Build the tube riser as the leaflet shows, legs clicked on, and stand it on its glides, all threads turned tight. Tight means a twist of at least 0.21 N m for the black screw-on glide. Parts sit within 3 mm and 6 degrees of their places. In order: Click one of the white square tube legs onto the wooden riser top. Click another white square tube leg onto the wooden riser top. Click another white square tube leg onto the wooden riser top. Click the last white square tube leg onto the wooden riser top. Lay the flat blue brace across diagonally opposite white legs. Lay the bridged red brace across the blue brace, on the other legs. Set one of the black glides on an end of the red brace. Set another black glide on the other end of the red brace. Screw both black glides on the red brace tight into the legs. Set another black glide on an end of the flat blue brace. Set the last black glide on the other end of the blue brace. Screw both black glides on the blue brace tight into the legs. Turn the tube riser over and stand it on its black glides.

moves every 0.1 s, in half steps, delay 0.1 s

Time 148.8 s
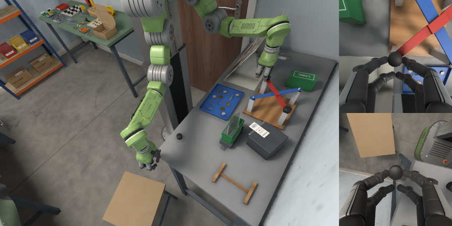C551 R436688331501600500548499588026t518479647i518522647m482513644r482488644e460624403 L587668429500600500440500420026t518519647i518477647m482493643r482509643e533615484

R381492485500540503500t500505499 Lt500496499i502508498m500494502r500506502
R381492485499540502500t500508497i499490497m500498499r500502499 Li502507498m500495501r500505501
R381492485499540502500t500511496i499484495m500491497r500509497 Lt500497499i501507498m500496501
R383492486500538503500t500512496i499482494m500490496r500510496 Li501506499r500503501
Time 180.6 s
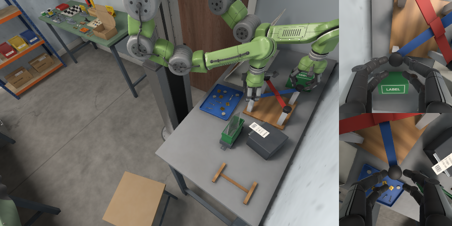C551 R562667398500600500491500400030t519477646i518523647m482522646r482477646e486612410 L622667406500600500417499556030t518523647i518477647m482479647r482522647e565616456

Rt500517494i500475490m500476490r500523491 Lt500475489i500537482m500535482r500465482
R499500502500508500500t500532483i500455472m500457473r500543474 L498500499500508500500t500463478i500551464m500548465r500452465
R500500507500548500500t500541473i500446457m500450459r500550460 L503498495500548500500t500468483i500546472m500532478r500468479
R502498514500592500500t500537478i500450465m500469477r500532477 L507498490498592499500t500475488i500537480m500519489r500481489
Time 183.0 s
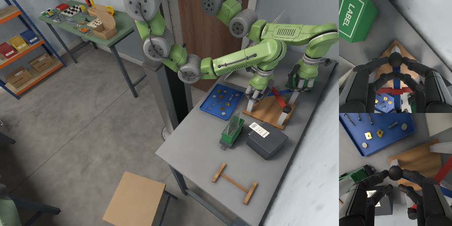C551 R568667394500600500591500542027t518479647i518522647m482513645r482486645e495623408 L615667403500600500492500400026t519521646i518479646m482494641r482506642e560609457

R479500502500622500500i498491497 L510498517500622500500i500519493r500496498
R481500506500622500500t500507498i498489497m500498500r500502500 L512498514500622500500
R483500510500622500500t500508497i498486496m500497499r500504499 L515498510500622500500t500486495i501520492m500506497r500495497
R485500511500614500500t500509496i498485495m500495498r500505498 L514498508500614500500
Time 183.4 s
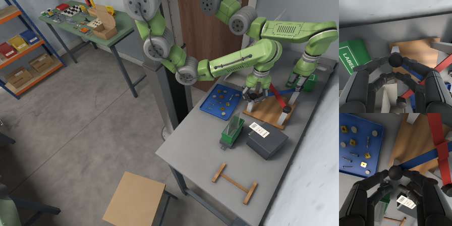C551 R564667394500600500586500448026t519479647i518522647m482511644r482487644e491626408 L617667407500600500414500450026t519521646i518479646m482494642r482506641e561606459

R489500509500574500500t500509497i498487496m500497499r500502499 L509498504500576500500i501521492r500494497
R495500504500530500500t500507498i498488497m500501501r500499501 Lt500485494i501522491m500507496
Rt500508498i498487496m500501501r500499501 Li501522491r500493497
Ri498487496e503486500 Li501523491e504482498
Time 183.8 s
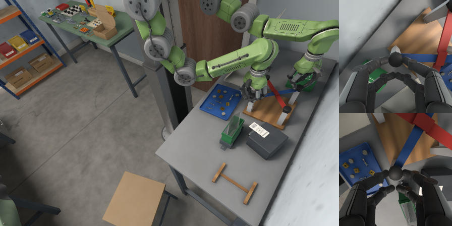C551 R563668395500600500555500417026t519479646i518522647m482509643r482490643e490627409 L619668407500600500400500492026t519521646i518479646m482494641r482506641e561604459

Rt500507498i498489497m500501500r500499500e503486500 Lt499484494i501523490m500508496
Rt500505498i498492498m500504501r500496501e503488500 Li501524490r500492496
Rt500504499i498493499m500505502r500495502e503490500
Rt500503499i498494499m500506502r500494502e503490500
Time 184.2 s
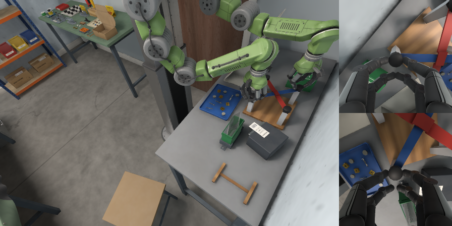C551 R563668395500600500556500417026t518479647i518522647m482511644r482488644e490627408 L619668407500600500400500491026t518521646i518479646m482494641r482506641e561602459

Rt500504499i498494499
Rt500503499i499496499m500501500r500499500 Lt500488495i501518493m500506497r500494497
R497498500t500501500i500499500m500499500r500501500 Lt500496499i500506498m500502499r500498499
Rt500499500i500501500m500498499r500502499 L499496502t500501500i500499500m500499500r500501500
R497494500i500501500m500500499r500500499 L499492502t500501500i500499500m500499500r500501500
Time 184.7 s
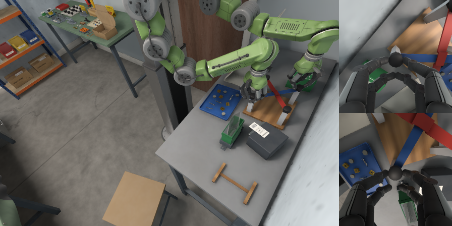C551 R563667395500600500556500417027t518478647i518522647m482515645r482484645e490627408 L619668407500600500400500491026t518522646i518479646m482494641r482506641e561602459

R500492500500494500500t500498500i500502500m500501500r500499500 L497490500500494500500t500501500i500498500m500498500r500502500
R503492495500454500500t500497500i500502500m500503500r500497500 L491492499500454500500t500502500i500498500m500498500r500502500
R509496491500410500500t500495500i500505500m500508501r500492501 L483496496500410500500t500505500i500496500m500492501r500508501
R511500491500384500500t500497499i500503499m500510501r500491501 L481500492501384498500m500486503r500513503
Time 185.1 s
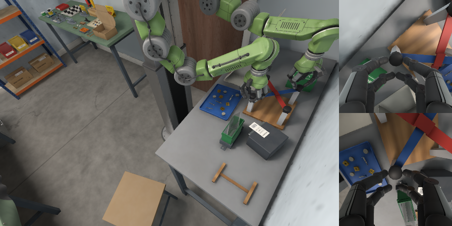C551 R563666395500600500565500424032t518476647i518524647m482515645r482484645e491626408 L619666407500600500402500480031t518524646i518477646m482492641r482508641e561602459

R515498493500378500500m500509501r500492501 L484498489501380498500t500502500m500485504r500514504
R517498497500378500500m500506501r500495501 L486498485500380500500t500499500m500488504r500511504
R517498500500380500500 L490498486500380500500r500507502
R515498506500380500500t500500501 L493500485500378500500m500496501r500504501
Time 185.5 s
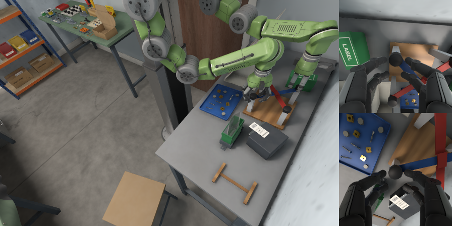C551 R566666393499600500600501497038t518473646i518527646m482525646r482475646e493623408 L616666405500600500449500414038t518528646i518474646m482477645r482522645e560606458

R515498510500380500500 L497498483500380497500
R512500514500378500500r500499500 L500498483501380498500
R510498514501378498500m500501500 L504498483500378500500
R506498516501380498500 L508498486500378500500
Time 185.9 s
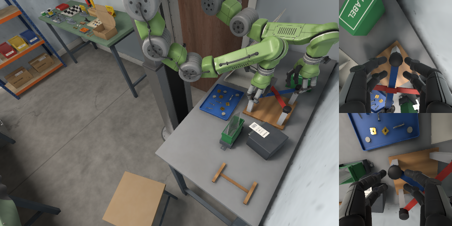C551 R570667395499600500559501581038t518473647i518527646m482526646r482474646e496620408 L616666401500600500541500409037t518527646i518474646m482474646r482526646e561608455

R502500518500380500500 L511498488501380498500
R499500519500380500500 L514498490501380498500
R495498518500380500500 L513500495498380499500
R490498518500380500500 L516498499498380499500
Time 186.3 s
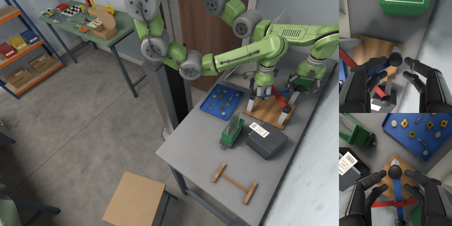C551 R571667398499600500489500599038t518473647i518527646m482527646r482473646e496619409 L618666399500600501592500461037t518527646i518474646m482474646r482526646e564609453

R486498517500380500500 L515498503501380498500
R484500513500380500500 L515496506501380498500
R483500510500378500500 L513498509500380500500
R481500506500378500500 L511498512498380499500
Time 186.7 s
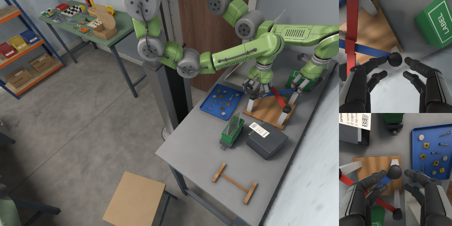C551 R569666401500600499418500557038t518473647i518527646m482527646r482473646e494617410 L622666399500600500590500543037t518527646i518474646m482473646r482526646e566610452

R479498502500380500500 L508498516501378498500
R478498499500380500500 L505498518501378498500
R481498496502380501500 L502498518500380500500
R482498490500380500500 L496500519500380500500
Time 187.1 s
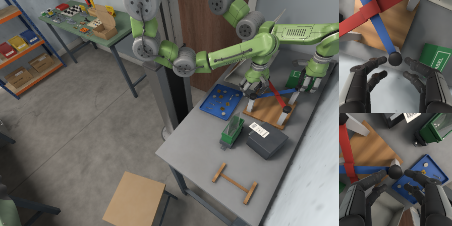C551 R565666402500600500406500465038t518473647i518527646m482527646r482473646e489615410 L624666402500600500516500599037t518527646i518474646m482473646r482526646e567612454

R485498487500378500500 L495498518501380498500
R488500486500378500500 L490500518501380498500
R490500486500388500500 L490498515498388499500
R492500490500428500500 L491498509500426500500
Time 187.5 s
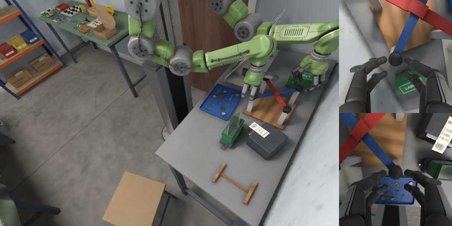C551 R563666399500600500465500407038t518473647i518527646m482527646r482473646e486612410 L623666406500600500437500577037t518527646i518474646m482473646r482526646e565615456

R497498498500470500500 L495498504
R498498499 L497500500500496500500
hold
hold
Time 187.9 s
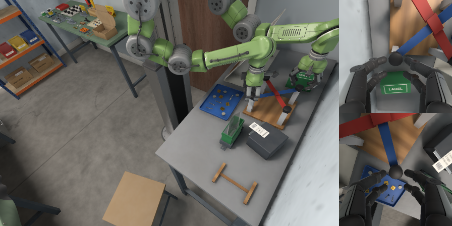C551 R562666399500600500486500401038t518473647i518527646m482527646r482473646e486611410 L622666406500600500421500561037t518527646i518474646m482473646r482526646e565616456

R497504500t500504499i500498500m500498500r500502500 L496502499t500498500i500502500m500502500r500498500
R497508500t500506499i500496500m500496500r500504500 L494506501t500496500i500504500m500504500r500496500
Rm500496500r500504500 Lt500496500
Rt500504500i500496500m500496500r500504500 Lt500496500i500504500m500504500r500496500
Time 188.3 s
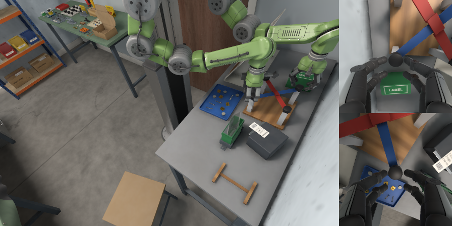C551 R562667398500600500486500401033t518476646i518526646m482526646r482475646e486612410 L622667406500600500421500561034t518525646i518475646m482475646r482524646e565616457

Rt500499500i500496500m500496500r500504500 Lt500496500i500499500m500504500r500496500
R497500500500508500500t500501500i500499500m500499500r500501500 L498498499500508500500t500490497i500516495m500515495r500486496
R500500507500548500500t500517493i500476490m500476490r500524490 L503498495500548500500t500474488i500538480m500536481r500464481
R502500514500592500500t500534482i500456473m500457473r500543473 L508498489500590500500t500462476i500554461m500549463r500451463
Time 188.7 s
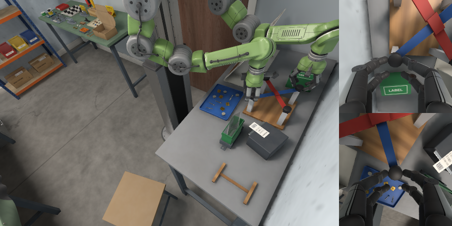C551 R562668398500600500481500402029t518477646i518523646m482521646r482479646e486612410 L622668406500600500424500565026t518520646i518478646m482485644r482515644e565616456

R507498515500616500500t500543471i500446457m500449458r500551458 L506498485500614500500t500465479i500550466m500534475r500466474
R510498514500620500500t500539476i500450464m500467475r500533475 L504496483500620500500t500467483i500545473m500527484r500473483
R512496511498620499500t500536480i500452469m500470480r500530480 L500496483500620500500t500472487i500540479m500521489r500479489
R514496508498620499500t500533482i500454472m500473483r500527483 L495496482500620500500t500476489i500536483m500517492r500482492
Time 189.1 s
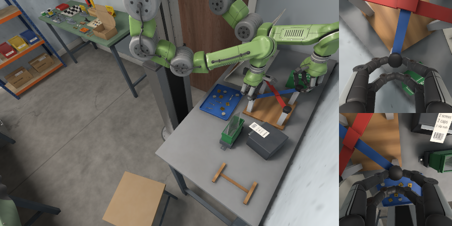C551 R564668401499600500417499445024t518481645i518521645m482505639r482496639e488615410 L624668403500600500493500600024t518519645i518479646m482495640r482505640e567613454

R515496503498622499500t500532484i500456474m500474484r500526484 L492496484499620502500t500479491i500532486m500514494r500486493
R516496502501622498500t500530485i500458476m500476485r500524485 L489498485499620502500t500482493i500527489m500509496r500490495
R515496496500622497500t500528487i500461479m500479488r500521488 L485498487500622500500t500486495i500523492m500505498r500494498
R515496493500622500500t500526489i500464482m500481490r500518490 L482496490500622500500t500488496i500519493m500502499r500498499
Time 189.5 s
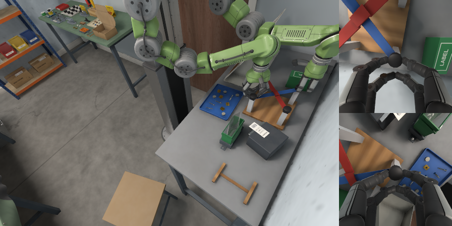C551 R568668402500600500404500527024t518480645i518521645m482505640r482495640e492618410 L623668399500600500571500571025t518520646i518479646m482494641r482505641e566611452

R511498491500620500500t500524490i500466484m500484492r500516492 L479498495500620500500t500490497i500516495m500499500r500501500
R509498487498620499500t500522491i500469486m500487493r500513493 L480498498500620500500t500492498i500513497m500497502r500503501
R506498485498620499500t500519493i500473489m500490495r500510495 L479498502500620500500t500493498i500510497m500495502r500505502
R501498484500620500500t500516494i500477491m500494497r500507497 L479498505500620500500t500494498i500509498m500495502r500505502
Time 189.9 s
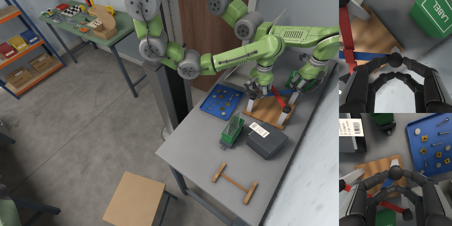C551 R571668399500600500457500590025t518480646i518521646m482505641r482495641e495619409 L619668398500600500600500493026t518521647i518478647m482492643r482508642e564610453

R498498482500622500500t500514495i500479493m500496499r500504499 L481498509499622502500t500495499i500507498m500494502r500506502
R495498482500622500500t500513496i500482494m500498500r500501500 L484498513500622503500t500496499i500506499m500495502r500505502
R492498484500622500500t501511496i500484495m500500501r500499500 L486500517500620500500t500495499i500508498m500498501r500502501
R488498486498620499500t501510497i500486496m500502501r500498501 L489500519500620500500t500493498i500509498m500501500r500499500
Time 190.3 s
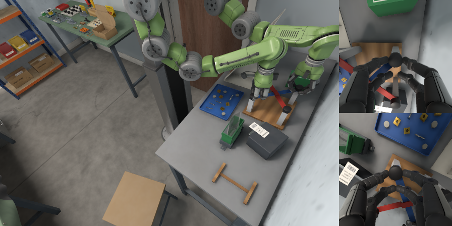C551 R571668396500600500530500595025t518480646i518521646m482506642r482494642e496621408 L616667400500600500568500427027t518521647i518478647m482487645r482513645e562610454

R485498490498620499500t500508497i500489497m500504501r500496501 L493498520500620500500m500501499r500499499
R484498491500620500500t500506498i500491498m500506502r500494502 L496498519500620500500t500494498i500507498
R482498495500622500500t500505499i500493498m500506502r500494502 L501500520500622500500t500495498i500505498m500498500r500502500
R481498499500622500500t500507498i500491498m500503501r500497501 L505500518502620501500m500497501r500503501
